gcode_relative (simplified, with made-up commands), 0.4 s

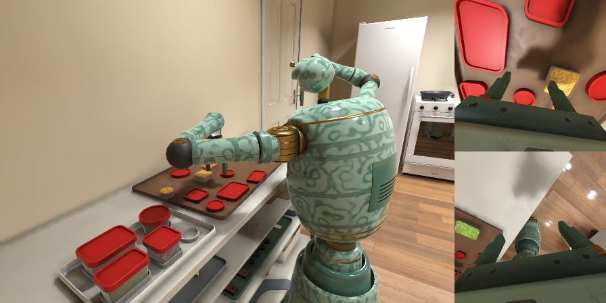R 412 -369 273, 1 0 -100, -42 -91 0, 110. L 423 281 64, 0 -1 -100, 94 35 0, 77. Base. Camera -395 825 484, 76 -56 -33, -61 -79 -5

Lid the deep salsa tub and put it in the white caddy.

T1 G91 G1 X0.1 Y-0.4 Z-0.2
M100 (base) 32.3 -66.5 -0.1
